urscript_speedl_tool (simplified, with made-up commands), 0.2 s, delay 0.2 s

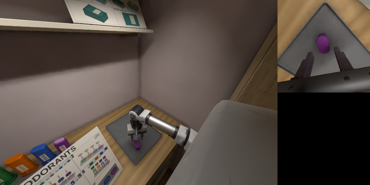R -11 561 366, 0 100 0, -98 0 -19, 50. Base. Head -42 31. Camera 654, 0 51 86, 100 0 0

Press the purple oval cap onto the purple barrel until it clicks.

speedl(in_tool([0.001, -0.001, 0.007, 0.00, 0.00, 0.00]), a=5)
rq_move(140)
set_base([0.000, 0.000, 0.00])
set_head([0.00, 0.00])
